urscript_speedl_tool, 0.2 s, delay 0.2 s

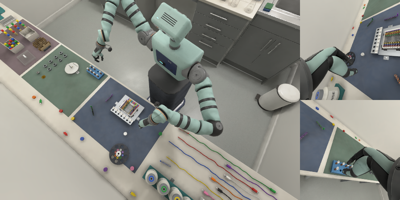R -397 819 669, 0 100 0, -89 0 -46, 8, tips 12 24 105, 13 53 105, 5 36 63. L -50 813 171, 0 100 0, 95 0 31, 8, tips 13 -25 105, 13 -54 105, 6 -36 63. Base. Camera 1012, -2 92 38, 100 2 0

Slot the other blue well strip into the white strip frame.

speedl(in_tool([0.000, 0.000, 0.000, 0.00, 0.00, 0.00]), a=5) # right
rq_move(230) # right
set_thumb([0.000, 0.000, 0.000]) # right
set_index([0.000, 0.000, 0.000]) # right
set_middle([0.000, 0.000, 0.000]) # right
speedl(in_tool([-0.082, 0.011, -0.002, 0.00, 0.00, -0.64]), a=5) # left
rq_move(231) # left
set_thumb([0.000, 0.000, 0.000]) # left
set_index([0.000, 0.000, 0.000]) # left
set_middle([0.000, 0.000, 0.000]) # left
set_base([0.000, 0.000, 0.00])
